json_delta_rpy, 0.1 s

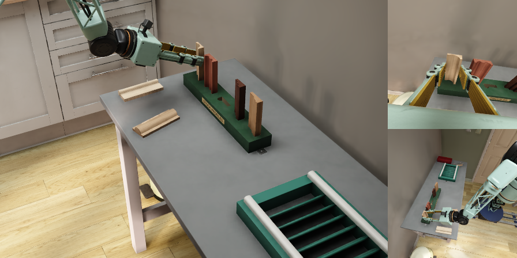R 937 595 127, 90 0 -43, 0 -100 1, 44. Camera 268 -766 968, 35 72 -60, 89 -45 -2

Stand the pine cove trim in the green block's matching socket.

{"arm": {"position": {"x": 0.2, "y": -0.3, "z": -2.4}, "grip": 0.19}}
